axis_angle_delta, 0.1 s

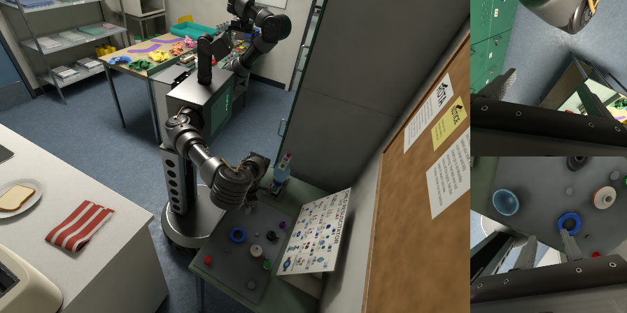R 392 -274 900, 0 0 -100, 58 -82 0, 43. L 75 380 1361, -6 14 -99, -99 -12 4, 110. Base. Camera 484 -893 1807, -19 69 -69, 93 35 9

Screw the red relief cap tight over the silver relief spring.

right position: -1.7 -5.0 -1.8; rotation: -0.98 0.08 -0.18 0.2
left position: 0.0 0.0 0.0
base: 0.0 0.0 0.0
